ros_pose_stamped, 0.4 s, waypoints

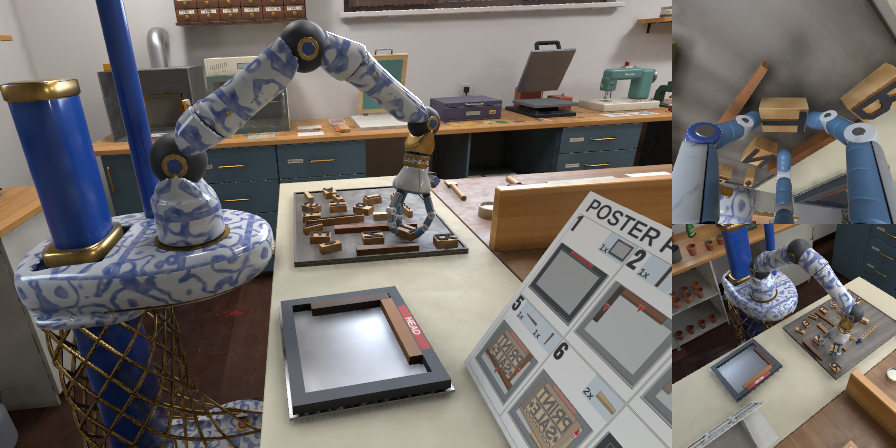R 546 50 39, -21 -15 -97, 10 -99 14, 55, tips 0 -37 147, 31 18 146, -29 17 146. Base. Camera 298 -879 452, 8 92 -39, 99 -11 -4
pose: {position: {x: 0.5461, y: 0.0498, z: 0.0390}, orientation: {x: 0.991, y: 0.042, z: -0.108, w: 0.073}}
gripper: {position: 0.0545}
thumb: {thumb_x: 0.0000, thumb_y: -0.0365, thumb_z: 0.1466}
index: {index_x: 0.0309, index_y: 0.0180, index_z: 0.1463}
middle: {middle_x: -0.0290, middle_y: 0.0168, middle_z: 0.1456}
base: {forward: 0.0000, left: 0.0000, turn_left: 0.000}

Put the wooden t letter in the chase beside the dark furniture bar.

pose: {position: {x: 0.5431, y: 0.0435, z: 0.0680}, orientation: {x: 0.990, y: 0.051, z: -0.106, w: 0.075}}
gripper: {position: 0.0506}
thumb: {thumb_x: 0.0000, thumb_y: -0.0345, thumb_z: 0.1462}
index: {index_x: 0.0281, index_y: 0.0155, index_z: 0.1456}
middle: {middle_x: -0.0290, middle_y: 0.0169, middle_z: 0.1455}
